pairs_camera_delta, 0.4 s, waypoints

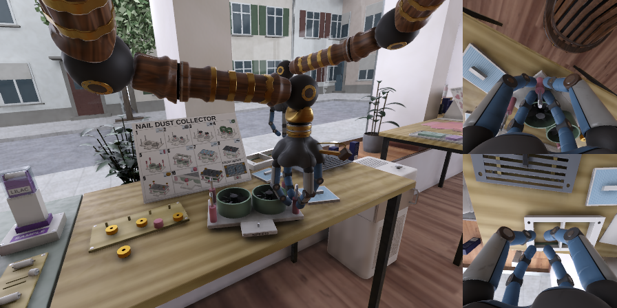R 255 -103 1058, 6 95 31, -97 -2 22, 30, tips 0 -25 179, 25 0 178, 0 25 178, -25 0 179. L 179 122 606, 6 95 31, 17 29 -94, 26, tips 0 23 179, 23 0 179, 0 -22 179, -22 0 179. Base. Camera 378, -6 -95 -31

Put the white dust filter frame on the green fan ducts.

R: position x=-54 y=+37 z=+7 grip=-1 thumb thumb_x=+0 thumb_y=+0 thumb_z=+0 index index_x=+0 index_y=+0 index_z=+0 middle middle_x=+0 middle_y=+0 middle_z=+0 ring ring_x=+0 ring_y=+0 ring_z=+0 | L: position x=-19 y=-55 z=-18 grip=+1 thumb thumb_x=+0 thumb_y=+0 thumb_z=+0 index index_x=+1 index_y=+0 index_z=+0 middle middle_x=+0 middle_y=-1 middle_z=+0 ring ring_x=-1 ring_y=+0 ring_z=+0 | base forward=+0 left=+0 turn_left=+0.0
